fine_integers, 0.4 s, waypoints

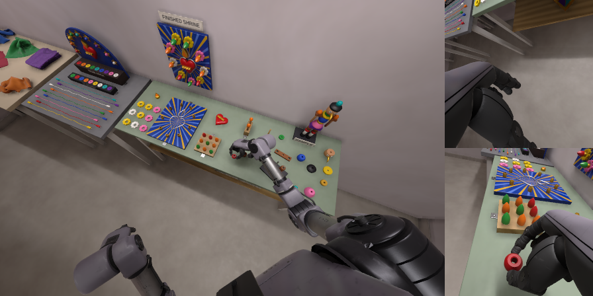R 452 -236 91, -14 34 -93, 95 29 -4, 10, tips 14 29 124, 22 64 125, 5 44 65, -12 41 57, -27 39 53. L 276 329 225, -34 27 -90, -93 1 36, 96, tips 15 12 123, 26 -105 124, 5 -106 125, -16 -106 122, -40 -102 103. Base. Head -28 66. Camera 213 -28 887, 36 -19 -91, -47 -88 0
45233,-23557,9135,-16738,-22481,-2714,1041,1375,2860,12395,2201,6439,12535,500,4362,6507,-1159,4111,5712,-2743,3880,5271,27604,32892,22542,20481,-21899,-6878,9600,1501,1202,12307,2592,-10545,12443,500,-10622,12529,-1612,-10634,12168,-3973,-10203,10318,0,0,0,-4870,11502

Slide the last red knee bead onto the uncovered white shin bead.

40278,-29570,13970,-13240,-24450,-2017,0,1637,4087,12055,2098,5188,12175,500,4412,6339,-1151,4161,5658,-2740,3970,5090,27615,32864,22542,20489,-21905,-6889,9600,1500,1197,12309,2592,-10541,12444,500,-10618,12530,-1612,-10633,12168,-3972,-10201,10319,21,12,-1,-4867,11503
